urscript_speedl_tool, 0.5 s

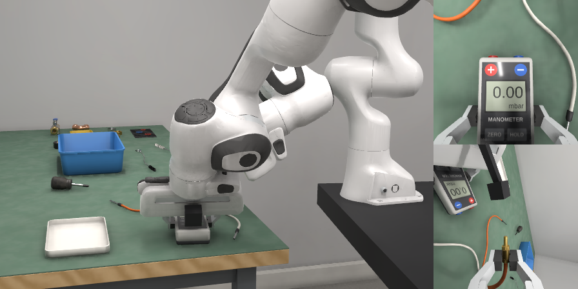R -3 273 1273, -89 44 -13, -45 -87 20, 9. L -50 395 1142, -5 87 49, 99 0 10, 65. Camera 418, 0 20 98, 100 -1 0

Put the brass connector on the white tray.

speedl(in_tool([0.000, 0.000, 0.000, 0.00, 0.00, 0.00]), a=5) # right
rq_move(254) # right
speedl(in_tool([0.004, 0.000, -0.009, 0.00, 0.00, 0.00]), a=5) # left
rq_move(0) # left
